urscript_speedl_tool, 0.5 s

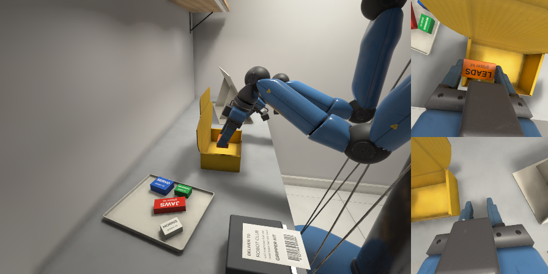R 170 325 886, -66 74 12, 18 0 98, 34. L 63 306 629, -42 91 7, 17 0 99, 72. Base. Camera 423, 0 44 90, 100 0 0

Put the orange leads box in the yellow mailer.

speedl(in_tool([0.000, 0.000, 0.000, 0.00, 0.00, 0.00]), a=5) # right
rq_move(162) # right
speedl(in_tool([-0.049, 0.204, 0.017, 0.00, 0.00, 0.00]), a=5) # left
rq_move(85) # left
set_base([0.000, 0.000, 0.000])
